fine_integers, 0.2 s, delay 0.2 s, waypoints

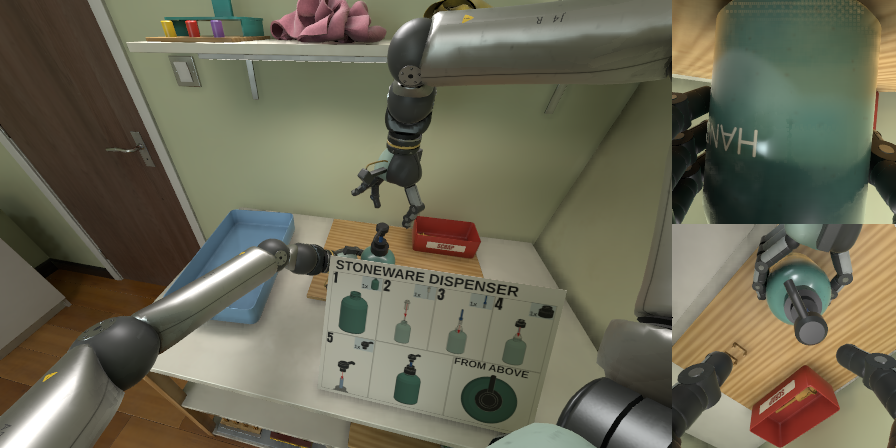R 523 -305 302, 5 -3 -100, 95 30 4, 69, tips 0 -44 145, 23 99 132, 0 42 146, -23 102 129. L 551 -307 88, -4 -90 -44, 100 -4 -1, 87, tips 0 56 145, 23 -49 146, 0 -49 146, -23 -48 147. Base. Head -20 38. Camera 136 -31 623, 74 -27 -62, -34 -94 0
52312,-30451,30229,18233,24894,88,6881,0,-4402,14457,2303,9906,13231,0,4249,14610,-2303,10227,12895,55095,-30711,8790,15646,15192,-9953,8688,0,5585,14493,2303,-4916,14590,0,-4873,14591,-2303,-4806,14654,0,0,0,-3501,6595

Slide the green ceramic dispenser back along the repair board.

52304,-30476,30221,18234,24896,93,6974,0,-4513,14454,2303,10106,13031,0,4287,14611,-2303,10236,12885,58521,-34872,9776,14706,15763,-9296,7284,0,2064,14148,2303,-3013,14453,0,-3061,14457,-2303,-2799,14468,5,9,4,-3472,6611
